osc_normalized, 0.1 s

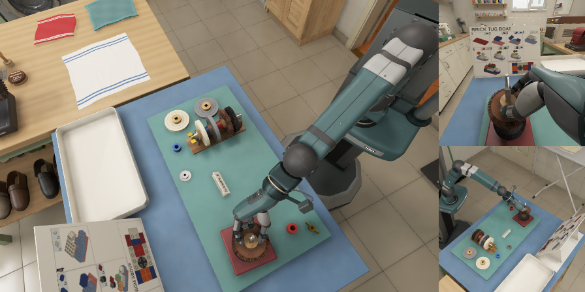R 739 -31 1005, 48 45 -75, 68 -73 0, 19, tips 15 22 124, 15 67 125, 7 45 62. Base. Camera 820 -22 1647, -31 -34 -89, -67 74 -4

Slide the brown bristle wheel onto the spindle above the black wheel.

[0.000, 0.000, -0.071, 0.000, 0.000, 0.000, 0.93, 0.010, -0.003, 0.005, 0.000, 0.000, 0.000, 0.000, 0.000, 0.000, 0.000, 0.000, 0.000]
